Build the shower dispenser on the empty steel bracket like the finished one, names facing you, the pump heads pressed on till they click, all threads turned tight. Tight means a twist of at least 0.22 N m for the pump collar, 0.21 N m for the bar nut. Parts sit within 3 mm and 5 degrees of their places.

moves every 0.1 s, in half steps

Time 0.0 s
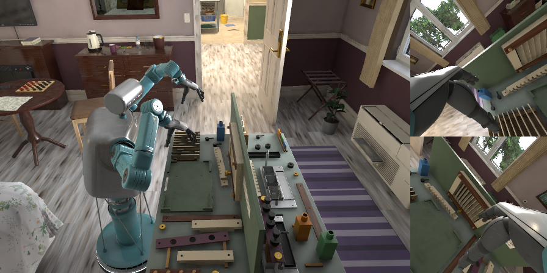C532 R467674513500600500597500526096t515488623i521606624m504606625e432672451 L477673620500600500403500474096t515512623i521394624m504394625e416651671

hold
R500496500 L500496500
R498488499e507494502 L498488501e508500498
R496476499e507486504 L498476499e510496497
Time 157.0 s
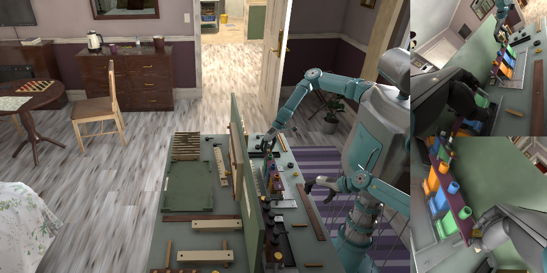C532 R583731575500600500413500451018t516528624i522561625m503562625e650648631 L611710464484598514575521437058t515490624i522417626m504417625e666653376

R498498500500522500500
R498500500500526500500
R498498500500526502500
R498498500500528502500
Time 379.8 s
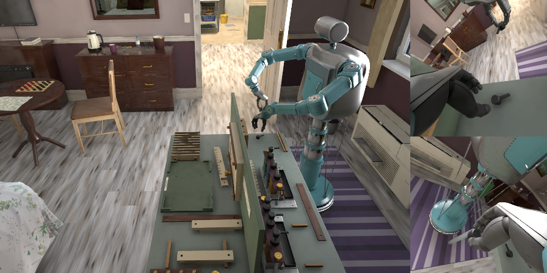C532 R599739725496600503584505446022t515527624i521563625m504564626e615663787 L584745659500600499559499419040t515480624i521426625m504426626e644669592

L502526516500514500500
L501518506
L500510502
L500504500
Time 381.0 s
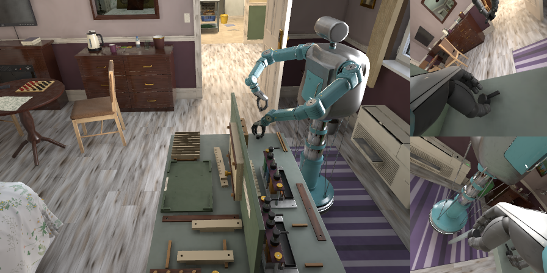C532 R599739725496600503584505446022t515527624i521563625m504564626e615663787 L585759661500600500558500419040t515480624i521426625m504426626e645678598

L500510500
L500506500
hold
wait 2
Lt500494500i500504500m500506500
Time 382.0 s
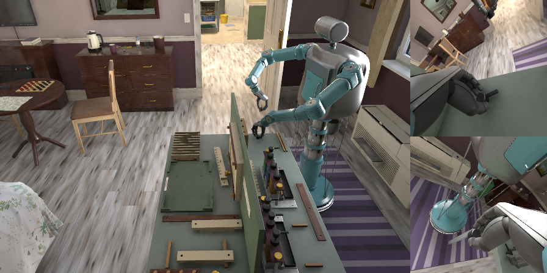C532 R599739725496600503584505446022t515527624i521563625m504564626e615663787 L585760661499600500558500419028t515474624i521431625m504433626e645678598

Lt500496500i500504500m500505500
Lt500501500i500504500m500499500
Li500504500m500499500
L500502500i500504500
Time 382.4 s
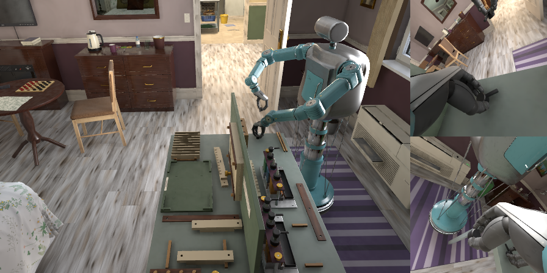C532 R599739725496600503584505446022t515527624i521563625m504564626e615663787 L585760661499600500558500419025t515474625i521435625m504434626e645678598

Li500504500
Li500502500
L500500500t500494499m500502499
hold
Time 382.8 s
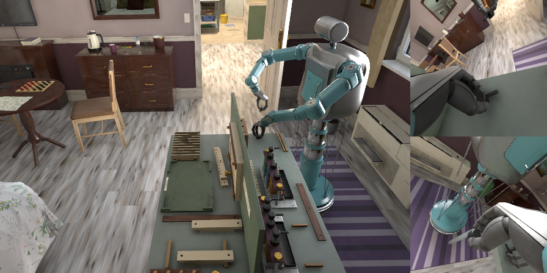C532 R599739725496600503584505446022t515527624i521563625m504564626e615663787 L585760661499600500558500419023t515474624i521437625m504434625e645679598

hold
L500486500i500502499m500502500e495486493
L498458502t501495499i500503499e492472483
L493426509500498500500t501494499i500504499e488458479
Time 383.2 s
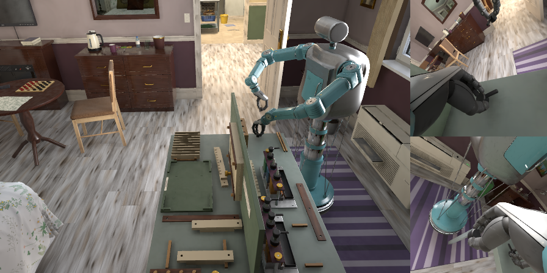C532 R599739725496600503584505446022t515527624i521563625m504564626e615663787 L585756661499600500558500419022t515473624i521437625m504435625e644676597

L486400519500494500500e484448482
L481384526500492500500e481442490
L479378530500494502500m500503499e478440496
L479378530498494502500t500495499
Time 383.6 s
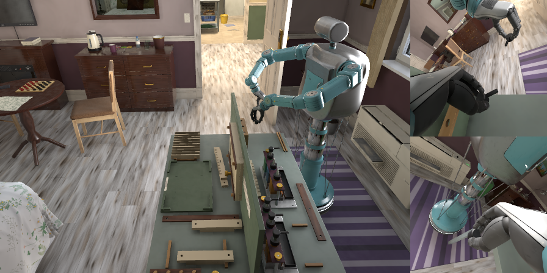C532 R599739725496600503584505446022t515527624i521563625m504564626e615663787 L581733666498600500562501421022t515473624i521437625m504435626e640664594

L479378530498492500500
L481384530500494500500m500502499
L483400526500494502500
L486426519e487456513
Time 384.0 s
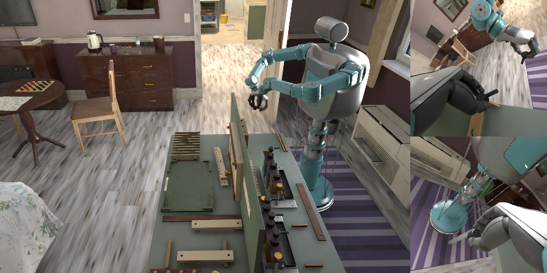C532 R599739725496600503584505446022t515527624i521563625m504564626e615663787 L577707673497600499566501425022t515473624i521437625m504435625e636652596

L491452511500498500500
L495474506
L498486504
L498494502
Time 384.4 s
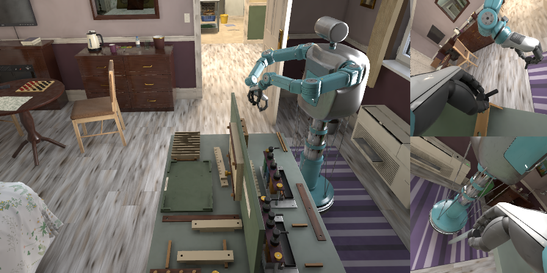C532 R599739725496600503584505446022t515527624i521563625m504564626e615663787 L576702674497600499566501425022t515473624i521437625m504435625e635648598

hold
L500500500
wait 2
B500501500
B500505498
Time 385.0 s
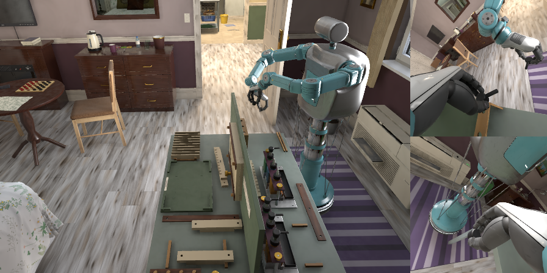C532 R599739725496600503584505446022t515527624i521563625m504564626e615663787 L576702674497600499566501425022t515473624i521437625m504435625e635648598

B500510496
B499516495
B499522493
B499528491
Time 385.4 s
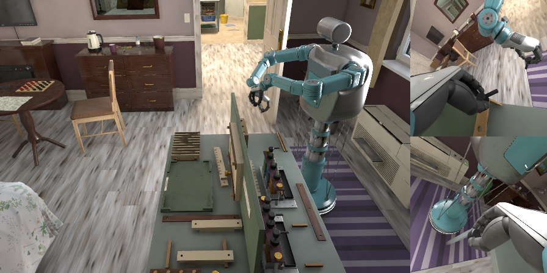C532 R601739720496600503583505444022t515527624i521563625m504564626e618663782 L577702670497600499565501424022t515473624i521437625m504435625e635648592

B499533490
B499537488
B499542486
B499546485
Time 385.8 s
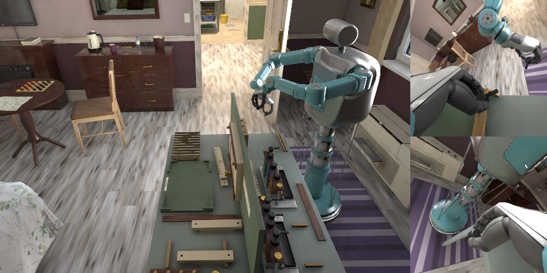C532 R606739706496600503581505441022t515527624i521563625m504564626e625663769 L580702657497600499562501422022t515473624i521437625m504435625e635648579

B499550484
B499554482
B499558481
B499562480
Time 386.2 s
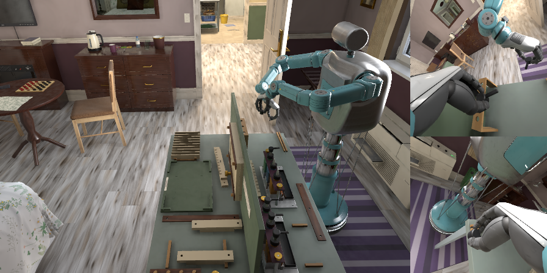C532 R612739687496600503577505437022t515527624i521563625m504564626e635663749 L584702639497600499558501418022t515473624i521437625m504435625e634648560

B498564479
B498567478
B499569478
B499570477
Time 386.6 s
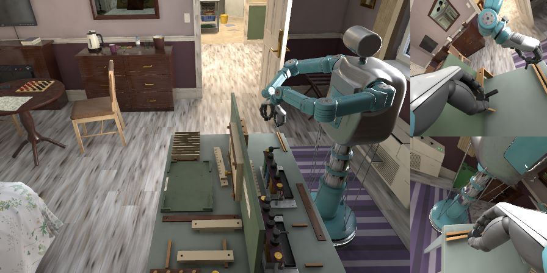C532 R618739664496600504573505432022t515527624i521563625m504564626e645663725 L587701618497600499552501415022t515473624i521437625m504435625e631648535

B499571476
B499573476
B499573476
B499573476
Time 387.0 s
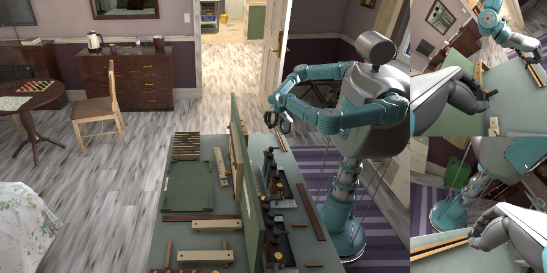C532 R623739642497600504568505427022t515527624i521563625m504564626e654663698 L588702598497600499546501411022t515473624i521437625m504435625e626648510

B499573477
B498572477
B498570477
B499569477
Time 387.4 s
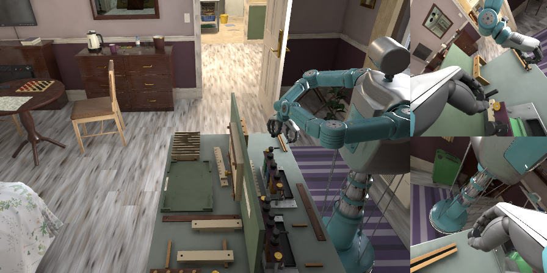C532 R626739616497600504563505422022t515527624i521563625m504564626e661663670 L588702575497600500540501408022t515473624i521437625m504435625e620648484

B499567478
B499564479
B499561480
B499558481
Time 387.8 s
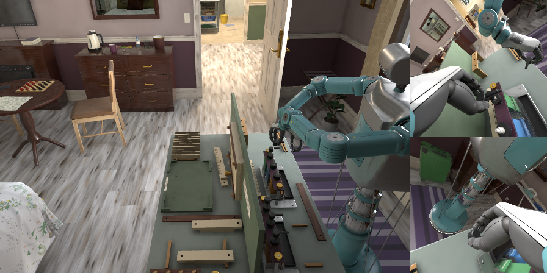C532 R627739591497600504557505418022t515527624i521563625m504564626e665663644 L586702552497600500533501406022t515473624i521437625m504435625e613648462

B498555482
B498551484
B499546485
B499542486
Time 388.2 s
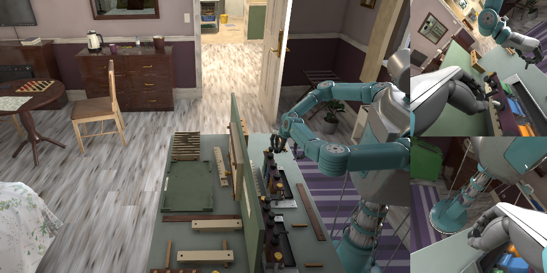C532 R627739573497600505553505415022t515527624i521563625m504564626e668663624 L584701537497600500528501404022t515473624i521437625m504435625e606648444

B499537488
B499532490
B499527491
B499522492
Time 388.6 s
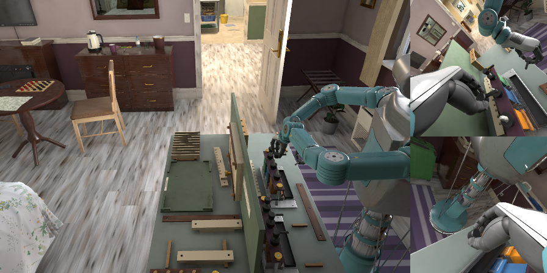C532 R626739562498600505550505414022t515527624i521563625m504564626e669663611 L583702527497600500525501403022t515473624i521437625m504435625e601648433

B500517494
B500511497
B500505499
hold
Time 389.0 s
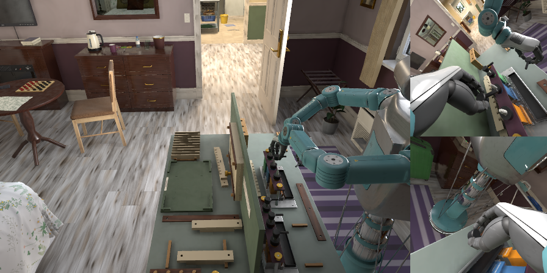C532 R626739559498600505549505413022t515527624i521563625m504564626e669663606 L582702524497600500524501403022t515473624i521437625m504435625e599648430

hold
hold
hold
hold
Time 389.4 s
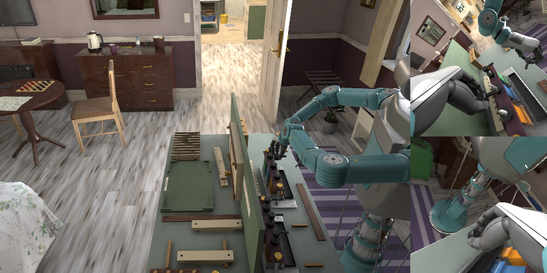C532 R626739559498600505549505413022t515527624i521563625m504564626e669663606 L582702524497600500524501403022t515473624i521437625m504435625e599648430

hold
L502502499
L506512487500498500500
L509524475
L509532475500496500500
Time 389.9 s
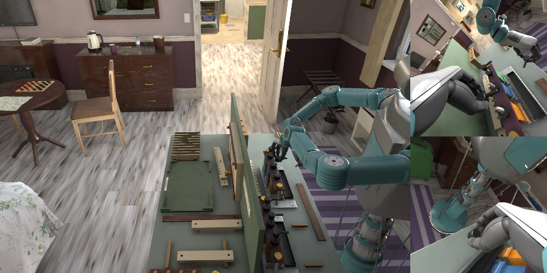C532 R626739559498600505549505413022t515527624i521563625m504564626e669663606 L583704522497600500525501403022t515473624i521437625m504435625e599649427

L508532482
L505524490
L503516497
L500510500
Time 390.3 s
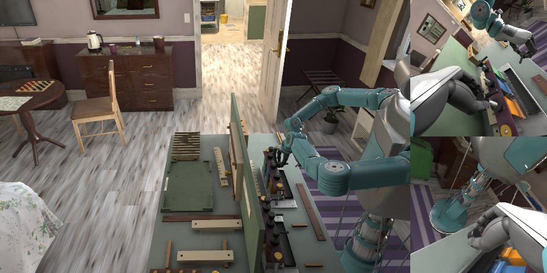C532 R626739559498600505549505413022t515527624i521563625m504564626e669663606 L584709519497600500527501404022t515473624i521437625m504435625e599652425

L500506500
L500504500
hold
hold
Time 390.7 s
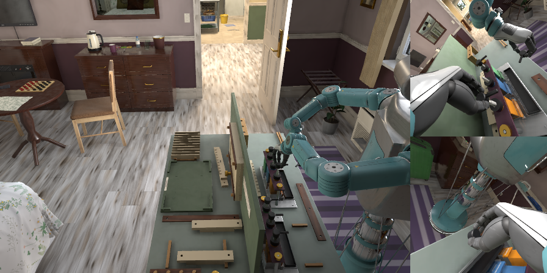C532 R626739559498600505549505413022t515527624i521563625m504564626e669663606 L584710519497600500527501404022t515473624i521437625m504435625e600652425

hold
L509506501498504516500t499491498i499506498m501503499
L517514500498510529500t500487497i499509497m501505498
L514514499498508527500
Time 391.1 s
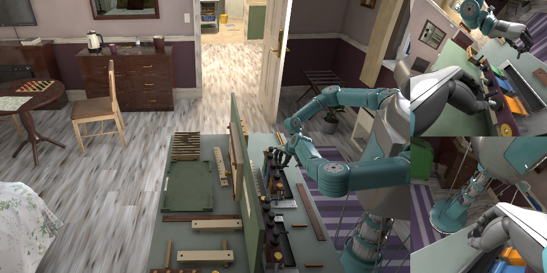C532 R626739559498600505549505413022t515527624i521563625m504564626e669663606 L586712519484599499522503403021t514472624i521438625m505435625e600653424

L508512499498502518500t501486496i500509497m500506498
L504508500
L500506500
L496502500
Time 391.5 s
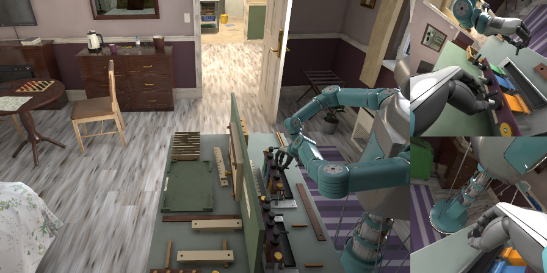C532 R626739559498600505549505413022t515527624i521563625m504564626e669663606 L586714519479598499522504403020t514472624i521439625m504435625e600654425

L491502499
L489502500501500487500
L491502499501500474500
L491504499501500474500e498490505
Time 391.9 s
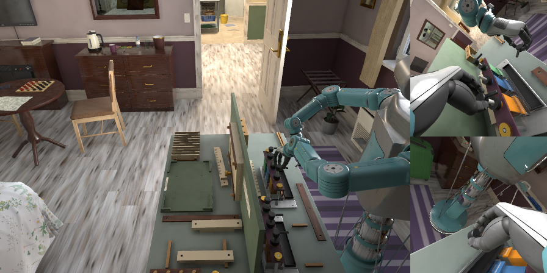C532 R626739559498600505549505413022t515527624i521563625m504564626e669663606 L585714519488599499522502403020t514472624i521439625m504435625e600654425

L496506500501500480500t502486496i499509497
L498506501500500489500t502484496i499510497m500506498
Lt502482495i499511496m500507497
L499506498499500498500t503481494i499512496
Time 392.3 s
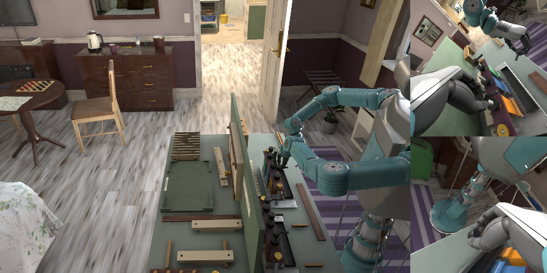C532 R626739559498600505549505413022t515527624i521563625m504564626e669663606 L585714519497600500522500403020t515472624i521439625m504436625e600653425

hold
hold
L500508500t502477493i499514495m501508498
L500512500t503471489i499518493m501510496
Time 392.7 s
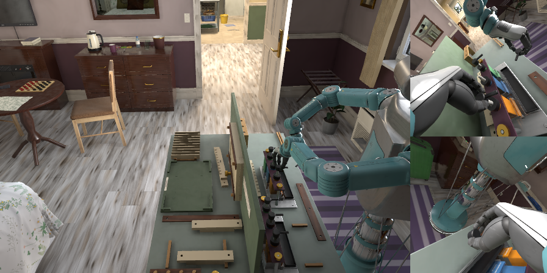C532 R626739559498600505549505413022t515527624i521563625m504564626e669663606 L585715519498600500522500403019t515472624i521439625m504436625e600653425

L499516498t503470489
L499518498i499518493m500511496
hold
hold
L499510498t504469488
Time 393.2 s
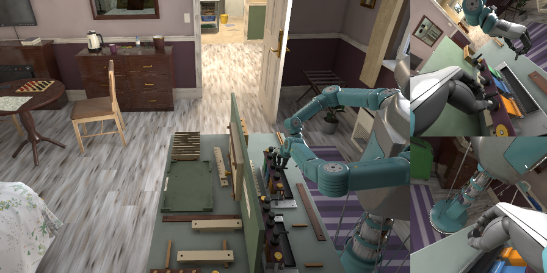C532 R626739559498600505549505413022t515527624i521563625m504564626e669663606 L585715519497600500522500403018t515471624i521440625m504437625e600654426

L499506498
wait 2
L499504498500490500500
L499500498500482500500
L500500500500478500500
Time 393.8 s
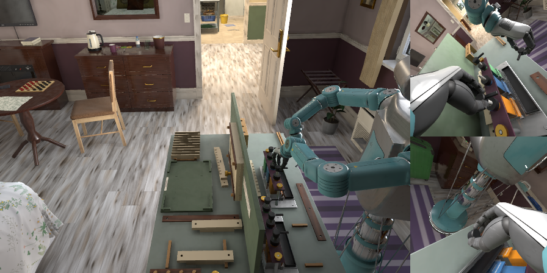C532 R626739559498600505549505413022t515527624i521563625m504564626e669663606 L584715519498600499528500404018t515471624i521440625m504436625e600654425

L500500500500480500500
L500502500500486500500
hold
hold
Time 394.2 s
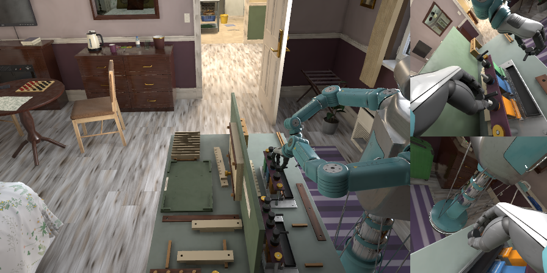C532 R626739559498600505549505413022t515527624i521563625m504564626e669663606 L584715519498600499538500408018t515471624i521440625m504436625e600654426

hold
Lt502484496i499509497m500506498
Lt500501500i500501500m500501500
Li500499500m500499500
Lt500501500i500498500m500498500
Lt500501500i500498500m500497500
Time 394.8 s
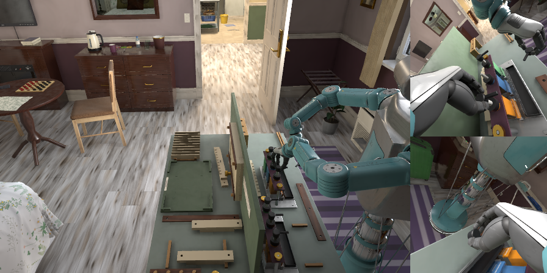C532 R626739559498600505549505413022t515527624i521563625m504564626e669663606 L584715519498600499538500408022t514474624i521439625m504435625e600654426

Lt500502500i500497500m500497500
Lt501504500i500493500m500495500
Lt501503500i500493500m500497500
Lt501501500i500495500
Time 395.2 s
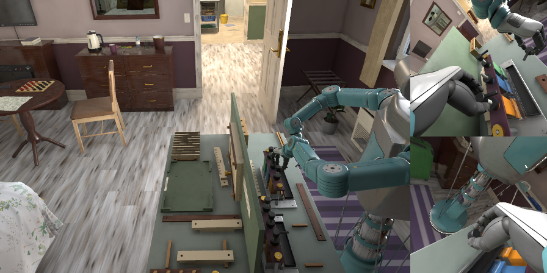C532 R626739559498600505549505413022t515527624i521563625m504564626e669663606 L584715519498600499538500408031t515477624i521432625m504430625e600654426

hold
L500498500
hold
L500492500
L500484500
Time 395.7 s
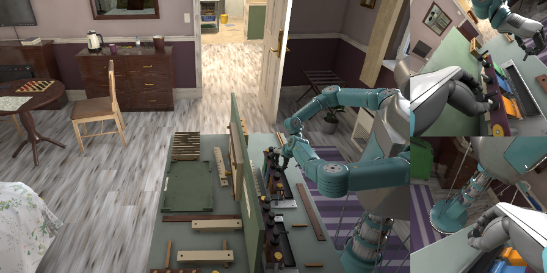C532 R626739559498600505549505413022t515527624i521563625m504564626e669663606 L584715519498600499538500408032t515477624i521430625m504430625e600654426

L500480500
L500484500
L501490502
L500494500
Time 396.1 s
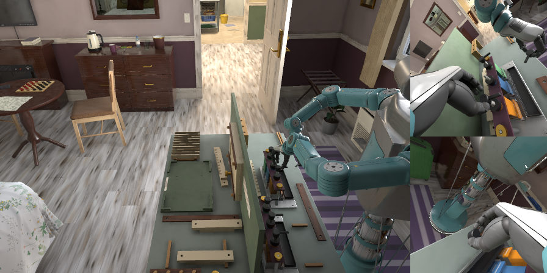C532 R626739559498600505549505413022t515527624i521563625m504564626e669663606 L584711519498600499538500408032t515477624i521430625m504430625e599652425

L502498499
hold
hold
Lt500493500i500505500m500506500
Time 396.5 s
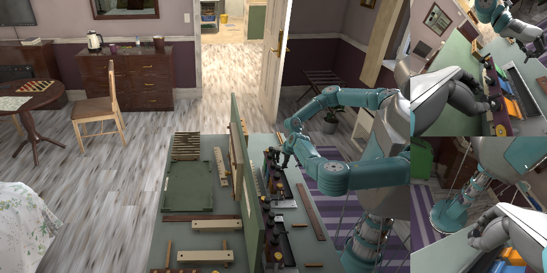C532 R626739559498600505549505413022t515527624i521563625m504564626e669663606 L585711519498600499538500408032t515476624i521430625m504430625e599652425

L497500499499500498500t500488500i500510500m500511500
Lt500488500i500511500m500512500
L497500499t500496499i500502499m501502499
L499502498501500497500t502483494i500511496m501506497
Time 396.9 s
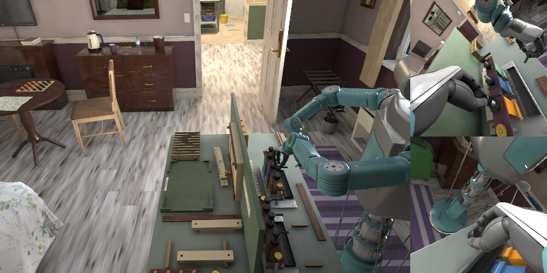C532 R626739559498600505549505413022t515527624i521563625m504564626e669663606 L584711519499600499538500407011t515465624i521439625m504440625e599652425

Lt500498500i500503500m500503500
L499506498t501487496i500509498m500506499
L500514500t502479489i499514494m500508496
L500518500t499504502i500498502m500500501
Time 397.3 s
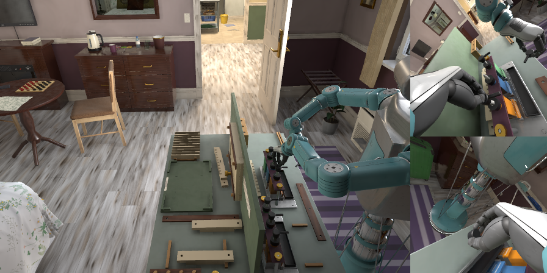C532 R626739559498600505549505413022t515527624i521563625m504564626e669663606 L584712519500600500538500407000t515454620i521447623m504447622e600653425

L501518497t500506502i500497501m500498501e501502502
L500522494i500496501m500497502
L502528493t501498500i500502499m500500501
L500530494t501493498i500505499m500501501
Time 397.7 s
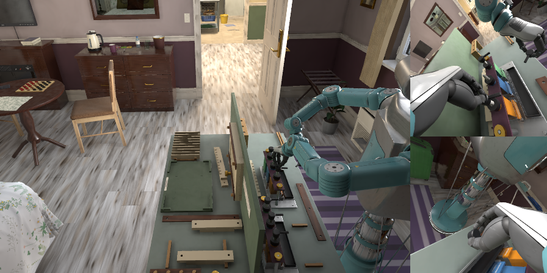C532 R626739559497600505549505413022t515527624i521563625m504564626e669663606 L584713519499600501538501407000t515457622i521446623m504447623e600653425

L500530494t502488495i499509497m500502500
L500530494497500497500t501489495i499508497
Lt501494498i499504499m500500501
L500516494t501497499i500502499m500498501
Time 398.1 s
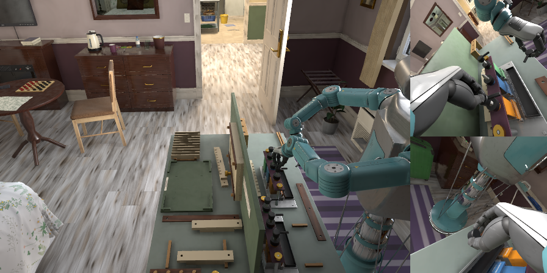C532 R626739559498600505549505413022t515527624i521563625m504564626e669663606 L584714519500600501538501407000t514455621i520447623m504448623e600654425

L499512496t502498500i500502500
L499506496t501500500i500501500
L499502498t501501501i500500501m500498502
Lm500498501
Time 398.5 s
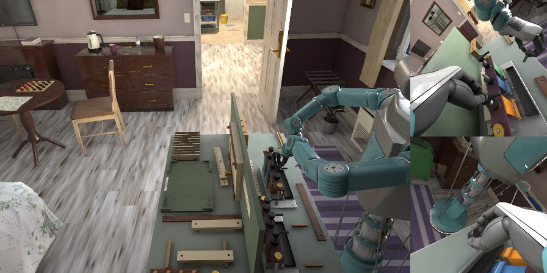C532 R626739559498600505549505413022t515527624i521563625m504564626e669663606 L584714519500600500538500407000t515457622i521446624m504447624e600653425

Lt501502501i500499500m500498501
Lt501502501i500499500
Lt501503501m500498501
Li500499501
Lt500504501m500498501
hold
R500500500500502500500 L499502498i500498500
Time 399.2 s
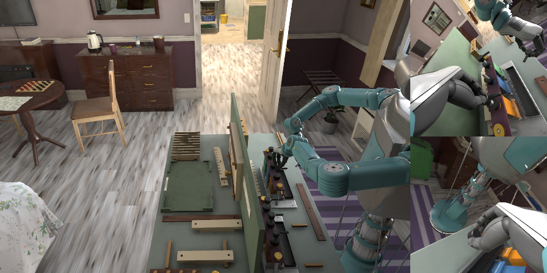C532 R626739559498600505549505413022t515527624i521563625m504564626e669663606 L584713519500600500538500407000t515460623i521446625m504445624e600653425

R495496498500512500500 L499486487500500500500
R490494495500524500500 L501464474503500501500
R484490493500538500500 L501444448508498503500t500502501i500499501
R481486490500550500500 L501432420510498505500
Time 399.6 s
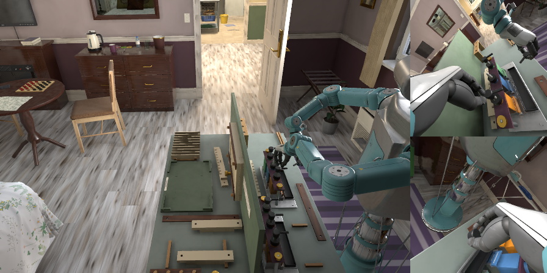C532 R623737558499600505529505405022t515527624i521563625m504564626e671663607 L584705511498600503539504408004t515462624i521443625m504444625e600650417

R479482489500556500500 L500428406512498504500m500499500e525464387
R477482490501558502500 L501426403512498504500
R477484492499558503500 L501426403510498505500
R479484491498556501500e518486512 L501428405510498505500
